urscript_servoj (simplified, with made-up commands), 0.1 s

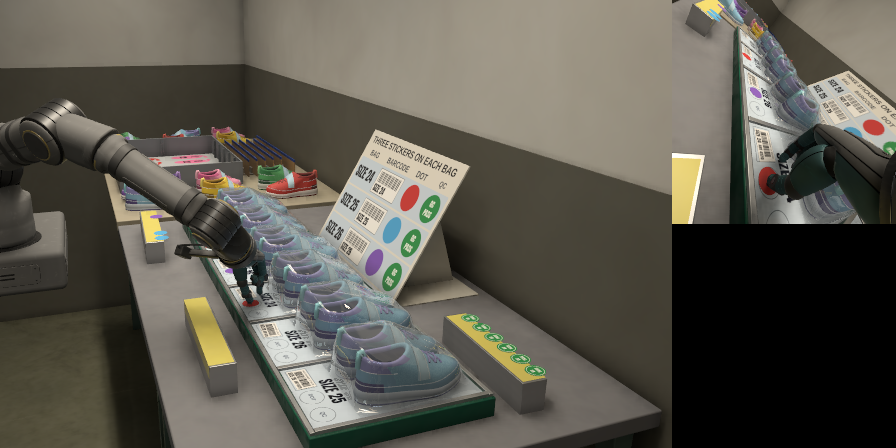R joints 62 65 24 59 25 66 -109, 488 -297 16, 10 9 -99, 68 72 14, 9, tips 12 27 104, 12 62 106, 5 36 62. Torso joints 538. Base. Camera 221 -1393 505, 35 89 -30, 93 -36 1
servoj([1.0792, 1.1290, 0.4274, 1.0324, 0.4309, 1.1506, -1.8939])
rq_move(225)
set_thumb([0.012, 0.027, 0.104])
set_index([0.012, 0.062, 0.106])
set_middle([0.005, 0.036, 0.062])
set_torso([0.538])
set_base([0.000, 0.000, 0.0000])

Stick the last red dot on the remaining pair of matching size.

servoj([1.0762, 1.1389, 0.4297, 1.0298, 0.4329, 1.1440, -1.8971])
rq_move(227)
set_thumb([0.013, 0.028, 0.104])
